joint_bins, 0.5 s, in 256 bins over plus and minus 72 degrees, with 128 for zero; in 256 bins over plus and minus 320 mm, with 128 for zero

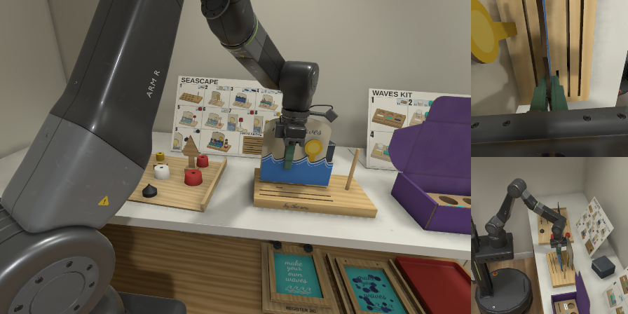R joints 29 40 76 0 64 -119, 502 -317 96, 0 0 -100, -100 -1 0, 5. Torso joints 442. Base. Camera -99 -218 377, 91 7 -41, 10 -99 5

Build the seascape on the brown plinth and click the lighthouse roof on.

127 130 126 128 128 129 0 128 128 128 128
